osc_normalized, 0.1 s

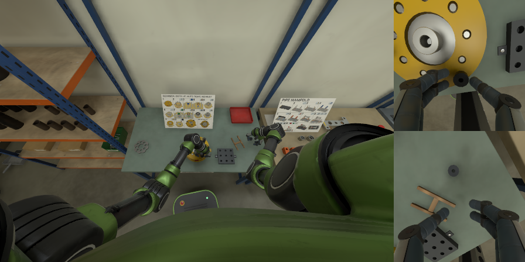R 444 -509 918, 0 0 -100, -71 -70 0, 35, tips 0 -27 146, 12 25 147, -12 26 147. L 407 -109 911, 1 1 -100, -45 -89 -2, 35, tips 0 26 145, 12 -26 147, -12 -25 146. Base. Head -11 60. Camera 99 -14 1828, 49 -9 -87, -19 -98 0

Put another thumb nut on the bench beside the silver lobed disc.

[0.000, 0.000, 0.000, 0.000, 0.000, 0.000, 0.45, 0.000, 0.000, 0.000, 0.000, 0.000, 0.000, 0.000, 0.000, 0.000, 0.001, -0.004, 0.001, -0.004, -0.004, -0.353, 0.44, 0.000, 0.000, 0.000, 0.000, 0.000, 0.000, 0.000, 0.000, 0.000, 0.000, 0.000, 0.000, 0.000, 0.000]
